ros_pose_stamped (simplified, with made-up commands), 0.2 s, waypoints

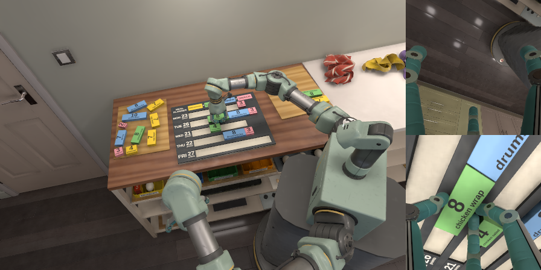R 603 -276 32, -3 -4 -100, -57 82 -2, 31, tips 0 -49 147, 9 6 147, -9 6 146. L 424 336 289, 0 0 -100, 0 -100 0, 142, tips 0 82 147, 71 -41 147, -71 -41 147. Base. Camera 236 520 1041, 32 -53 -79, -91 -40 -10
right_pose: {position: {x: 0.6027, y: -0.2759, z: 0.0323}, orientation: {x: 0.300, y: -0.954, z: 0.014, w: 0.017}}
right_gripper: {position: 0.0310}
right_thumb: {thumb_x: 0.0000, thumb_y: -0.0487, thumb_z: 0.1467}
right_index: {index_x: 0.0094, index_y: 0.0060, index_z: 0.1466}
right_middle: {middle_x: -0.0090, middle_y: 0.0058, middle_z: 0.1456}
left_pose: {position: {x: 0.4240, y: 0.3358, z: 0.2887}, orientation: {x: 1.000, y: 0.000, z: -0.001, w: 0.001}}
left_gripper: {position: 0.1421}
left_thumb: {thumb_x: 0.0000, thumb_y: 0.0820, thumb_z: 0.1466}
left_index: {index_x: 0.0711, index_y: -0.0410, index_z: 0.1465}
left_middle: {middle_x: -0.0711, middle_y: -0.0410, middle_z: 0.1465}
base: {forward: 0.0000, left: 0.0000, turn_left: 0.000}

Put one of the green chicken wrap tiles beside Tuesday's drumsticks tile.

right_pose: {position: {x: 0.6030, y: -0.2760, z: 0.0328}, orientation: {x: 0.300, y: -0.954, z: 0.013, w: 0.017}}
right_gripper: {position: 0.0451}
right_thumb: {thumb_x: 0.0000, thumb_y: -0.0612, thumb_z: 0.1457}
right_index: {index_x: 0.0164, index_y: 0.0100, index_z: 0.1456}
right_middle: {middle_x: -0.0160, middle_y: 0.0098, middle_z: 0.1446}
left_pose: {position: {x: 0.4239, y: 0.3357, z: 0.2888}, orientation: {x: 1.000, y: 0.000, z: 0.000, w: 0.001}}
base: {forward: 0.0000, left: 0.0001, turn_left: 0.000}
